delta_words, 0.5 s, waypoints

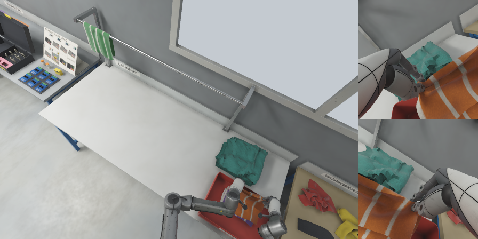R 699 1283 223, 5 95 30, 48 -29 83, 0, tips 17 43 134, 27 55 136, 4 53 135, -11 49 131. L 538 1298 317, 24 95 19, -49 28 -83, 0, tips 17 -44 133, 26 -55 136, 2 -53 134, -12 -49 131. Base. Camera 1461, 9 84 53, 99 -11 0

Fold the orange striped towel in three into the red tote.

R right 10 down 24 near 12 tipaway 0t506540477i491474486m501487493r500502501 L right 11 down 18 near 11 tipaway 0t505462478i492525487m503511494r500498501 B500499500
